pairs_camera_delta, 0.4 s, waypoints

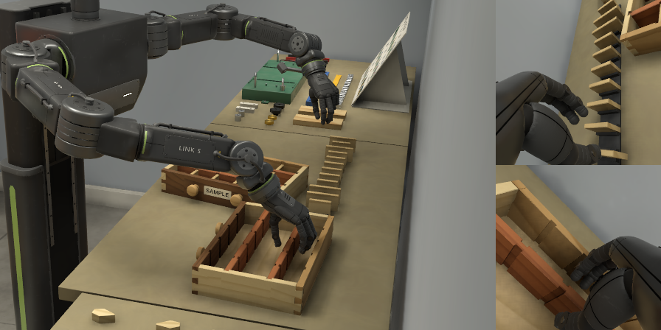R 85 153 1415, -1 93 38, 98 8 -16, 37, tips 13 14 104, 18 64 106, 3 63 105, -10 64 103, -24 63 92. L 195 -125 1913, 9 92 38, -38 -32 87, 31, tips 13 -17 105, 20 -61 106, 5 -61 105, -9 -33 55, -18 -33 50. Base. Camera 720, 4 -93 -38

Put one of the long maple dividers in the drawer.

R: position x=-41 y=-43 z=-27 rotation rx=+0.4 ry=+0.3 rz=+0.6 grip=+2 thumb thumb_x=+0 thumb_y=+0 thumb_z=+0 index index_x=+0 index_y=+1 index_z=+0 middle middle_x=+0 middle_y=+1 middle_z=+0 ring ring_x=+0 ring_y=+2 ring_z=+0 little little_x=+1 little_y=+4 little_z=-1 | L: position x=+38 y=+17 z=+51 rotation rx=+1.0 ry=+19.5 rz=+0.2 grip=-5 thumb thumb_x=+0 thumb_y=-3 thumb_z=+0 index index_x=+0 index_y=+2 index_z=+0 middle middle_x=+0 middle_y=+1 middle_z=+0 ring ring_x=+1 ring_y=+0 ring_z=+0 little little_x=+1 little_y=+0 little_z=+0 | base forward=+0 left=+0 turn_left=+0.0
